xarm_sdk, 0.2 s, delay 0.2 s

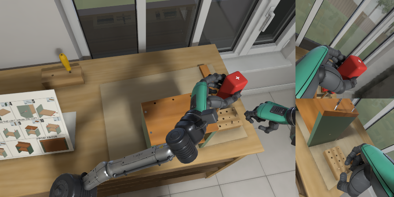R 571 -197 188, -1 0 -100, 60 80 0, 10, tips 17 29 106, 18 65 108, 7 43 74, -10 41 66, -21 39 59. L 565 -21 418, 43 -87 -22, -90 -43 -7, 37, tips 23 -20 124, 22 -72 126, 4 -70 125, -13 -68 122, -28 -65 109. Base. Camera 245 174 880, 50 4 -87, 10 -100 1
right.set_servo_cartesian([570.7, -197.3, 187.5, -179.8, -0.5, 143.1])
right.set_gripper_position(85)
right.move_thumb(17.2, 29.3, 106.3)
right.move_index(17.8, 64.8, 108.0)
right.move_middle(6.6, 43.1, 74.2)
right.move_ring(-9.7, 40.6, 65.6)
right.move_little(-21.3, 38.5, 59.1)
left.set_servo_cartesian([565.1, -20.6, 418.4, -162.8, -76.9, -81.3])
left.set_gripper_position(323)
left.move_thumb(23.1, -19.6, 124.5)
left.move_index(22.1, -72.0, 125.9)
left.move_middle(3.8, -70.2, 125.2)
left.move_ring(-13.5, -68.1, 121.5)
left.move_little(-27.9, -64.9, 109.2)
base.move(0.0, 0.0, 0.0)

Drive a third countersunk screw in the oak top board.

right.set_servo_cartesian([570.9, -197.4, 187.5, -179.7, -0.5, 143.1])
right.set_gripper_position(86)
right.move_thumb(17.2, 28.8, 106.4)
right.move_index(18.0, 64.4, 107.9)
right.move_middle(6.6, 43.1, 74.4)
right.move_ring(-9.8, 40.2, 64.9)
right.move_little(-21.1, 38.5, 59.2)
left.set_servo_cartesian([565.2, -21.6, 410.0, -163.8, -76.8, -80.3])
left.set_gripper_position(183)
left.move_thumb(25.0, -44.8, 118.4)
left.move_index(21.2, -57.6, 122.9)
left.move_middle(3.8, -63.2, 123.2)
left.move_ring(-12.8, -65.7, 120.8)
left.move_little(-27.8, -64.7, 109.2)
base.move(-0.1, 0.0, 0.0)
